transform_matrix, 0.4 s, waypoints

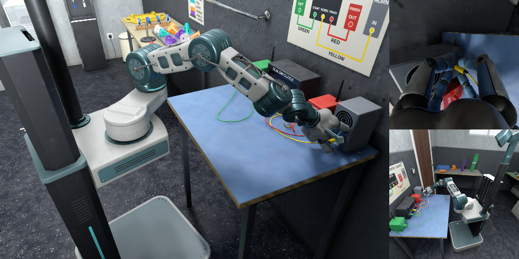R 597 -410 59, 74 -20 -64, -26 80 -54, 23, tips 0 -16 157, 26 0 158, 0 26 158, -16 0 157. Base. Camera -185 -718 614, 47 66 -58, 80 -60 -4
matrix: -0.618 -0.257 0.743 0.597 -0.568 0.799 -0.196 -0.410 -0.543 -0.543 -0.640 0.059; gripper: 0.023; thumb: 0.000 -0.016 0.157; index: 0.026 0.000 0.158; middle: 0.000 0.026 0.158; ring: -0.016 0.000 0.157
base: 0.000 0.000 0.000

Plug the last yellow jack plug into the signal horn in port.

matrix: -0.660 -0.307 0.686 0.585 -0.558 0.811 -0.175 -0.407 -0.503 -0.498 -0.707 0.058; thumb: 0.000 -0.017 0.157; ring: -0.017 0.000 0.157
